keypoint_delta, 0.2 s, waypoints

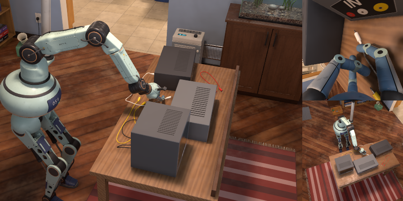R 101 1264 1823, 54 60 59, -40 80 -44, 29, tips 0 29 102, 17 9 146, -17 10 146. Base. Camera 1307, 2 58 81, 100 -3 0

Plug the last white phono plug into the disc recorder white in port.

R501500500501496502497503498t500500500i501500500m499500500
